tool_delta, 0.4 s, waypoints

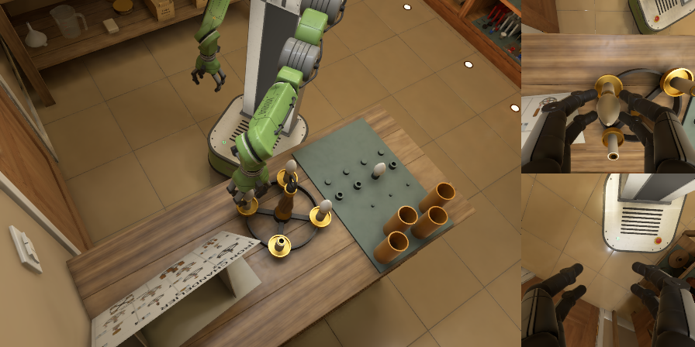R -106 1327 1139, 0 100 0, 92 0 -39, 70, tips 18 -43 147, 18 43 147, -18 43 147, -18 -43 147. L 51 1050 503, 0 100 0, 86 0 52, 29, tips 18 23 146, 18 -23 147, -18 -23 146, -18 23 146. Base. Camera 2029, 7 88 48, 100 -8 0

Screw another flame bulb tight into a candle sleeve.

R500500500500500500501t500500500i500500500m500500500r500500500 L500500499500500404494t500496500i500505500m500504500r500496500 B500500500
